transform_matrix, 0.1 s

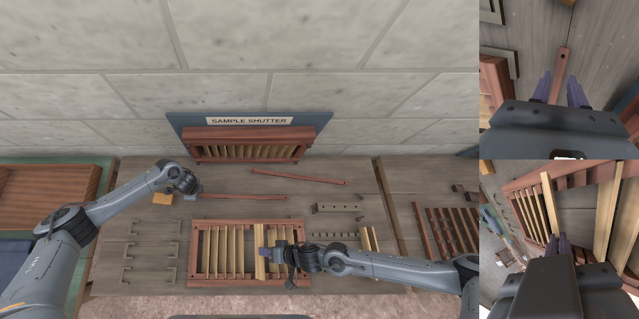R 157 -92 103, 4 63 -78, 3 -78 -63, 7. L 393 197 56, 0 0 -100, 100 -1 0, 34. Base. Head 0 69. Camera 216 0 942, 36 0 -93, 0 -100 0
right matrix: 0.999 0.033 0.040 0.157 0.001 -0.779 0.627 -0.092 0.052 -0.626 -0.778 0.103; gripper: 0.007
left matrix: 0.011 1.000 0.000 0.393 1.000 -0.011 0.004 0.197 0.004 0.000 -1.000 0.056; gripper: 0.034
base: 0.000 0.000 0.000
head: -0.002 1.200

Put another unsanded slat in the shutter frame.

right matrix: 0.998 0.035 0.043 0.157 -0.001 -0.769 0.639 -0.082 0.056 -0.638 -0.768 0.088; gripper: 0.000
left matrix: 0.011 1.000 0.000 0.393 1.000 -0.011 0.004 0.196 0.004 0.000 -1.000 0.057
